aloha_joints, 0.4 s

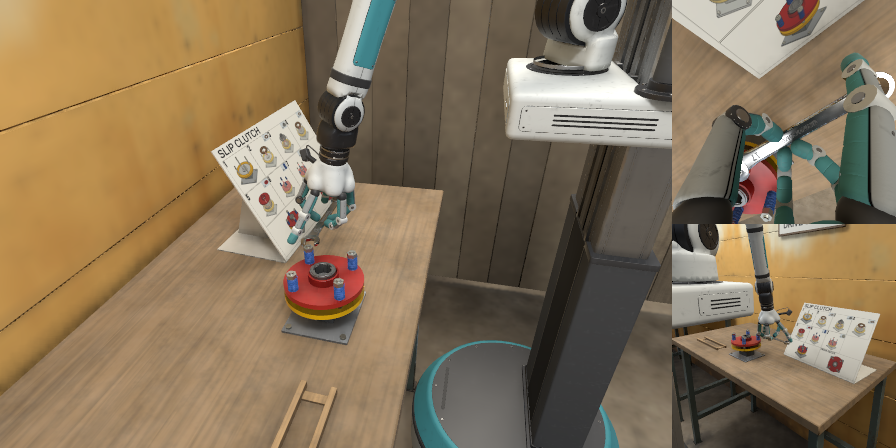R joints -28 45 115 -20 10 -132, 507 223 117, 19 3 -98, -98 2 -19, 15, tips 0 -16 133, 95 -31 142, 10 12 133, -8 13 133, -98 -32 141. Torso joints 893. Base. Camera 216 975 591, 28 -81 -51, -95 -30 -4
[-0.490, 0.785, 2.010, -0.346, 0.171, -2.303, 0.10, 0.000, -0.016, 0.133, 0.095, -0.031, 0.142, 0.010, 0.012, 0.133, -0.008, 0.013, 0.133, -0.098, -0.032, 0.141, 0.893, 0.000, 0.000, 0.000]

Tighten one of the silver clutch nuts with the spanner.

[-0.512, 0.776, 2.029, -0.453, 0.179, -2.088, 0.00, 0.000, -0.011, 0.129, 0.096, -0.031, 0.141, 0.009, 0.010, 0.132, -0.008, 0.010, 0.131, -0.103, -0.033, 0.137, 0.893, 0.000, 0.000, 0.000]
